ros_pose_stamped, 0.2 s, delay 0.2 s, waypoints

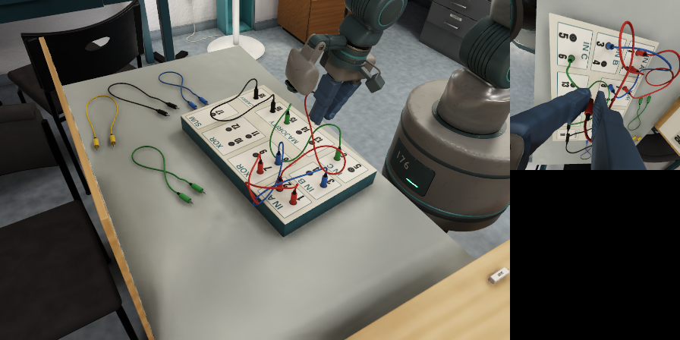R 445 -37 926, 21 -12 -97, 97 15 19, 9. Base. Camera 822 519 1402, -28 -66 -70, -93 37 3
pose: {position: {x: 0.4447, y: -0.0369, z: 0.9258}, orientation: {x: 0.650, y: 0.750, z: 0.022, w: 0.119}}
gripper: {position: 0.0093}
base: {forward: 0.0000, left: 0.0000, turn_left: 0.000}

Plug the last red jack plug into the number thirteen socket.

pose: {position: {x: 0.4192, y: -0.0695, z: 0.8567}, orientation: {x: 0.607, y: 0.775, z: -0.097, w: 0.143}}
gripper: {position: 0.0052}
base: {forward: -0.0003, left: 0.0000, turn_left: 0.000}
